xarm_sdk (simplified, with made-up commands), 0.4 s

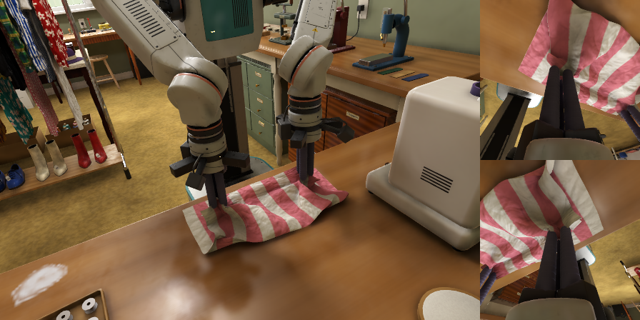R 692 -323 805, 1 0 -100, 17 -99 0, 8. L 710 -112 805, 4 -1 -100, 64 -76 3, 9. Camera 1149 -458 1202, -78 33 -54, 45 89 -10
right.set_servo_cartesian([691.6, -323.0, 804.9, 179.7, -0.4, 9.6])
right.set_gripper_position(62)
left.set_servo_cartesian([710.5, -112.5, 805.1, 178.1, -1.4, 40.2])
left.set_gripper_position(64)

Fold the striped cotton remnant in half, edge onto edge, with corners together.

right.set_servo_cartesian([693.4, -323.6, 779.5, 180.0, 0.2, 9.7])
right.set_gripper_position(37)
left.set_servo_cartesian([713.3, -113.0, 778.8, 180.1, 0.2, 40.2])
left.set_gripper_position(47)
